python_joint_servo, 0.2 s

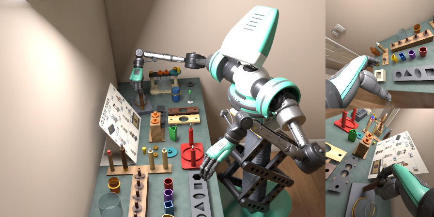R joints 21 71 9 66 100 -93 -75, 429 -575 164, 0 0 -100, 60 80 0, 18, tips 15 31 123, 24 65 125, 6 64 125, -10 40 64, -21 39 58. L joints 36 68 4 117 68 -94 24, 471 371 309, 0 0 -100, -100 0 0, 96, tips 15 12 123, 21 -106 124, 4 -106 125, -12 -107 122, -28 -104 102. Torso joints 228. Base. Camera 991 1209 1226, -31 -78 -54, -91 41 -8
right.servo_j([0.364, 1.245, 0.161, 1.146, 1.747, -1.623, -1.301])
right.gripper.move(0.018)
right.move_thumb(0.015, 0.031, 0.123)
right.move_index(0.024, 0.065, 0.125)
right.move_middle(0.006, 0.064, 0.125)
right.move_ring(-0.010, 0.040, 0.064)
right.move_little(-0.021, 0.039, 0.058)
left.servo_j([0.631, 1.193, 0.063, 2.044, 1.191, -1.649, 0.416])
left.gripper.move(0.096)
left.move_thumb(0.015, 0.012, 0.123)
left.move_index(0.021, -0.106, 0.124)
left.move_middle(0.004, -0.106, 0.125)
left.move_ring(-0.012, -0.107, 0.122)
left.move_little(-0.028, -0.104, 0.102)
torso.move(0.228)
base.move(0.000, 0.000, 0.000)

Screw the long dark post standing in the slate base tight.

right.servo_j([0.142, 1.163, 0.445, 1.311, 1.604, -1.539, -1.036])
right.gripper.move(0.003)
right.move_thumb(0.017, 0.043, 0.120)
right.move_index(0.023, 0.056, 0.123)
right.move_middle(0.006, 0.057, 0.123)
right.move_ring(-0.010, 0.040, 0.061)
right.move_little(-0.020, 0.039, 0.056)
left.servo_j([0.624, 1.192, 0.067, 2.046, 1.190, -1.648, 0.416])
